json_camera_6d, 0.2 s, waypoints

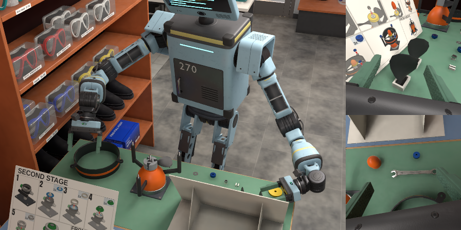R -370 144 1705, -9 100 -4, -99 -8 14, 110. L 378 325 1657, -96 27 2, -10 -43 90, 76. Base. Camera 1259, -1 -83 -56
{"right": {"position": [-0.370, 0.144, 1.705], "rotation": [-0.135, -0.048, -0.990, -0.987, -0.080, 0.138], "gripper": 0.110}, "left": {"position": [0.378, 0.325, 1.657], "rotation": [-0.255, -0.862, -0.438, -0.101, -0.426, 0.899], "gripper": 0.076}, "base": [0.000, 0.000, 0.000]}

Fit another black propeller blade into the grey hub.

{"right": {"position": [-0.370, 0.144, 1.705], "rotation": [-0.135, -0.048, -0.990, -0.987, -0.079, 0.138], "gripper": 0.110}, "left": {"position": [0.363, 0.332, 1.660], "rotation": [-0.256, -0.861, -0.439, -0.098, -0.428, 0.898], "gripper": 0.076}, "base": [0.000, 0.000, 0.000]}
